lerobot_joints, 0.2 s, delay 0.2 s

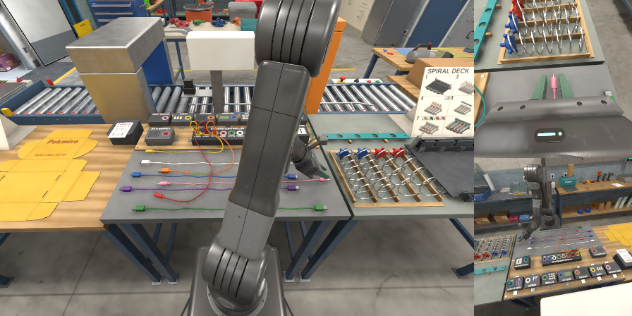R joints 25 35 123 -95 43 150, 393 -314 900, 3 -76 -64, -100 -3 0, 24. Torso joints 408. Base. Head 0 45. Camera -88 -1 1452, 71 0 -71, 0 -100 0
{"j1.pos": 24.6, "j2.pos": 34.6, "j3.pos": 122.6, "j4.pos": -95.5, "j5.pos": 43.4, "j6.pos": 149.6, "grip.pos": 22, "t1.pos": 407.5, "forward.pos": 0.0, "left.pos": 0.0, "turn_left.pos": 0.0, "pan.pos": 0.1, "tilt.pos": 44.9}

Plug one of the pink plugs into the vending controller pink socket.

{"j1.pos": 25.7, "j2.pos": 39.0, "j3.pos": 123.0, "j4.pos": -101.5, "j5.pos": 43.7, "j6.pos": 156.5, "grip.pos": 22, "t1.pos": 407.5, "forward.pos": 0.0, "left.pos": 0.0, "turn_left.pos": 0.0, "pan.pos": 0.1, "tilt.pos": 44.9}
